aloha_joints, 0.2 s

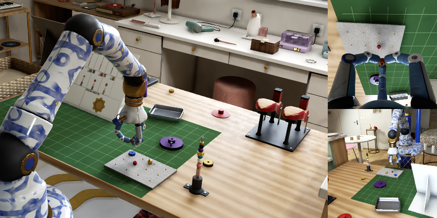R joints 11 41 3 90 -2 48 -53, 574 -83 94, 2 0 -100, 70 72 1, 12, tips 0 -14 132, 12 7 131, -12 7 132. Torso joints 542. Camera -620 -546 815, 87 26 -42, 32 -95 7
[0.195, 0.720, 0.048, 1.570, -0.037, 0.837, -0.933, 0.08, 0.000, -0.014, 0.132, 0.012, 0.007, 0.131, -0.012, 0.007, 0.132, 0.542]

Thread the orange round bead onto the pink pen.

[0.246, 0.665, 0.007, 1.538, -0.008, 0.929, -0.876, 0.00, 0.000, -0.010, 0.130, 0.007, 0.003, 0.128, -0.006, 0.004, 0.128, 0.542]
